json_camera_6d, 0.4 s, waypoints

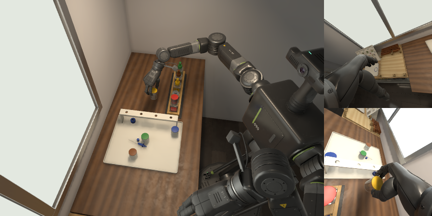R -51 -101 1283, -1 61 79, -64 61 -48, 37, tips 15 20 124, 24 72 125, 6 72 125, -10 43 56, -22 42 51. L 104 254 555, 1 62 79, 96 -23 17, 96, tips 15 12 123, 21 -106 124, 4 -106 125, -13 -107 122, -28 -104 102. Base. Camera 1154, 0 -61 -79
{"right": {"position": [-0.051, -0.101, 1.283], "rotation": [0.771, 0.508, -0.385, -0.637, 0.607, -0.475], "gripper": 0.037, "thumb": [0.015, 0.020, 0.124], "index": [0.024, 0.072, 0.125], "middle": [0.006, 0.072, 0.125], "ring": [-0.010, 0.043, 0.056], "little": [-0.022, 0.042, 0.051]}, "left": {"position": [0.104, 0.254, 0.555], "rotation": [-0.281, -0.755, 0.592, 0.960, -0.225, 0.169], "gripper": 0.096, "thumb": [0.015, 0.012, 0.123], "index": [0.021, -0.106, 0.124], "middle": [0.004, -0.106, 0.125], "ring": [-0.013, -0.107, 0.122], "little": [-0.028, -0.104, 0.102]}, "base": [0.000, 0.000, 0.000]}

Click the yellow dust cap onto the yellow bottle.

{"right": {"position": [0.053, -0.193, 1.338], "rotation": [0.875, 0.377, -0.303, -0.484, 0.690, -0.539], "gripper": 0.022, "thumb": [0.016, 0.039, 0.120], "index": [0.023, 0.062, 0.123], "middle": [0.006, 0.063, 0.123], "ring": [-0.010, 0.043, 0.056], "little": [-0.021, 0.041, 0.051]}, "left": {"position": [0.105, 0.254, 0.555], "rotation": [-0.282, -0.755, 0.592, 0.959, -0.225, 0.169], "gripper": 0.096, "thumb": [0.015, 0.012, 0.123], "index": [0.021, -0.106, 0.124], "middle": [0.004, -0.106, 0.125], "ring": [-0.013, -0.107, 0.122], "little": [-0.028, -0.104, 0.102]}, "base": [0.000, 0.000, 0.000]}
